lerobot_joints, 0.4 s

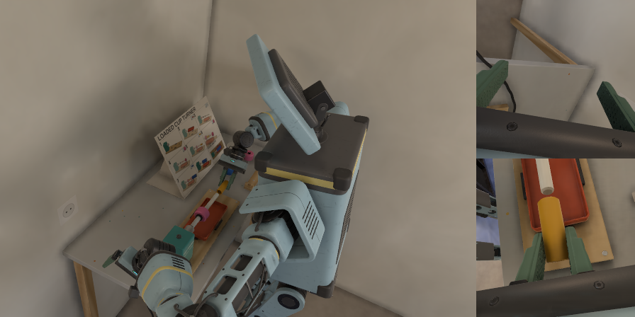R joints 71 67 -94 122 95 -38 -49, 316 -175 97, 0 66 -75, 100 -1 -1, 25. L joints 64 89 -80 132 39 -53 -21, 380 399 149, 55 2 -83, 83 11 55, 110. Torso joints 505. Base. Camera -65 911 1135, 24 -76 -61, -90 -40 14
{"right_j1.pos": 71.1, "right_j2.pos": 66.8, "right_j3.pos": -93.8, "right_j4.pos": 121.9, "right_j5.pos": 94.7, "right_j6.pos": -38.2, "right_j7.pos": -48.9, "right_grip.pos": 23, "left_j1.pos": 64.0, "left_j2.pos": 88.8, "left_j3.pos": -79.8, "left_j4.pos": 132.4, "left_j5.pos": 39.2, "left_j6.pos": -52.6, "left_j7.pos": -21.3, "left_grip.pos": 100, "t1.pos": 505.3, "forward.pos": 0.0, "left.pos": 0.0, "turn_left.pos": 0.0}

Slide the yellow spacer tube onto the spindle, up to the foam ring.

{"right_j1.pos": 71.3, "right_j2.pos": 65.2, "right_j3.pos": -93.8, "right_j4.pos": 122.2, "right_j5.pos": 92.5, "right_j6.pos": -38.1, "right_j7.pos": -45.9, "right_grip.pos": 20, "left_j1.pos": 64.0, "left_j2.pos": 88.8, "left_j3.pos": -79.8, "left_j4.pos": 132.4, "left_j5.pos": 39.2, "left_j6.pos": -52.6, "left_j7.pos": -21.2, "left_grip.pos": 100, "t1.pos": 505.3, "forward.pos": 0.0, "left.pos": 0.1, "turn_left.pos": 0.0}
